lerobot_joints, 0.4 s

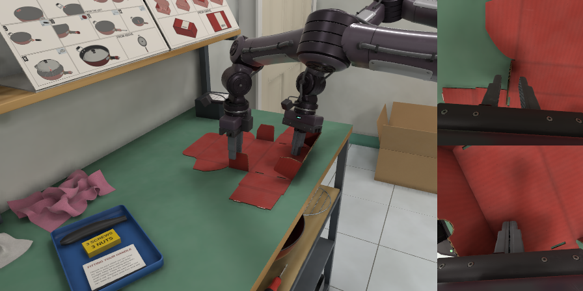R joints 103 25 -122 94 -47 11 87, 513 -47 17, 7 26 -96, 96 -28 0, 0. L joints 98 5 -120 48 -71 24 138, 639 107 57, 4 0 -100, 6 -100 0, 28. Torso joints 714. Base. Camera 207 863 512, 48 -75 -44, -85 -52 -5
{"right_j1.pos": 102.6, "right_j2.pos": 24.7, "right_j3.pos": -121.9, "right_j4.pos": 94.0, "right_j5.pos": -47.2, "right_j6.pos": 10.9, "right_j7.pos": 87.3, "right_grip.pos": 0, "left_j1.pos": 98.5, "left_j2.pos": 5.3, "left_j3.pos": -120.2, "left_j4.pos": 47.5, "left_j5.pos": -71.4, "left_j6.pos": 23.9, "left_j7.pos": 138.2, "left_grip.pos": 25, "t1.pos": 714.2, "forward.pos": 0.0, "left.pos": 0.0, "turn_left.pos": 0.0}

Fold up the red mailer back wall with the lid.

{"right_j1.pos": 101.4, "right_j2.pos": 24.2, "right_j3.pos": -122.4, "right_j4.pos": 93.2, "right_j5.pos": -46.5, "right_j6.pos": 10.5, "right_j7.pos": 87.1, "right_grip.pos": 5, "left_j1.pos": 97.5, "left_j2.pos": 4.6, "left_j3.pos": -120.5, "left_j4.pos": 46.2, "left_j5.pos": -70.8, "left_j6.pos": 23.8, "left_j7.pos": 137.8, "left_grip.pos": 22, "t1.pos": 713.3, "forward.pos": -0.1, "left.pos": 0.1, "turn_left.pos": 0.0}
